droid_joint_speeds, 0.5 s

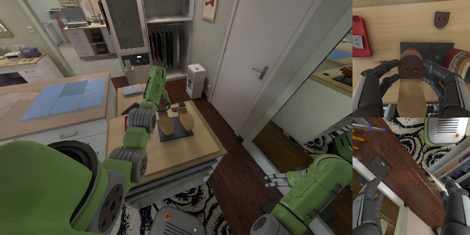R joints 33 -9 55 72 105 164 -18, 422 -421 99, 0 0 -100, 0 100 0, 126, tips 18 -74 147, 18 74 147, -18 74 147, -18 -74 147. L joints 13 43 43 19 131 133 -119, 657 333 191, 0 0 -100, 55 -83 0, 49, tips 18 32 146, 18 -33 147, -18 -35 146, -18 35 146. Torso joints 763. Base. Head 20 47. Camera 109 27 756, 64 23 -73, 34 -94 0

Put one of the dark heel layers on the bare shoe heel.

[0.00, 0.00, 0.00, 0.00, 0.00, 0.00, 0.00, 0.00, 0.000, 0.000, 0.000, 0.000, 0.000, 0.000, 0.000, 0.000, 0.000, 0.000, 0.000, 0.000, 0.00, -0.05, -0.08, 0.07, 0.07, -0.10, 0.06, 0.61, 0.000, 0.014, 0.003, 0.000, -0.018, 0.003, 0.000, -0.021, 0.003, 0.000, 0.018, 0.003, 0.000, 0.000, 0.000, 0.000, 0.00, 0.00]
